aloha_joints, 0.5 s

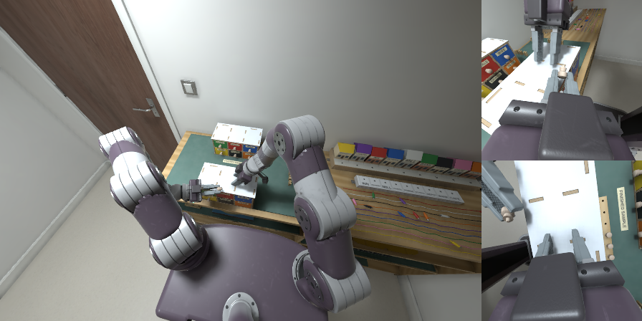R joints -30 47 3 110 -99 -26 44, 392 120 176, -1 50 -86, 100 0 0, 40. L joints 50 47 33 112 -112 -69 -28, 314 189 193, 40 -88 -28, -91 -32 -27, 16. Torso joints 832. Base. Camera 11 17 869, 58 12 -81, 20 -98 0
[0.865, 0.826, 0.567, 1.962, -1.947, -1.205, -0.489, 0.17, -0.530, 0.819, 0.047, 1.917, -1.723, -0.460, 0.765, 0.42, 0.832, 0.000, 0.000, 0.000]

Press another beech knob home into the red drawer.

[1.061, 0.943, 0.622, 2.065, -1.832, -1.122, -0.077, 0.00, -0.538, 0.835, 0.063, 1.907, -1.686, -0.443, 0.725, 0.43, 0.831, 0.000, 0.000, 0.000]
